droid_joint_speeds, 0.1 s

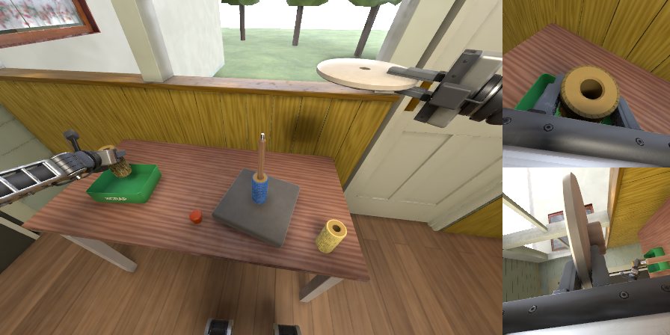R joints 68 84 -63 111 -14 20 14, 511 -260 492, 70 72 0, 0 0 -100, 14. L joints 50 68 -71 68 -153 15 63, 589 570 183, 83 24 -50, 28 -96 0, 57. Torso joints 424. Base. Head 3 44. Camera 122 5 601, 71 4 -70, 6 -100 0

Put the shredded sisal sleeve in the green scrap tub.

[-0.01, 0.00, 0.01, 0.00, 0.02, 0.00, -0.02, 1.00, -0.18, -0.11, 0.15, -0.12, -0.19, -0.06, 0.10, 0.53, 0.000, 0.000, 0.000, 0.00, 0.00, 0.00]
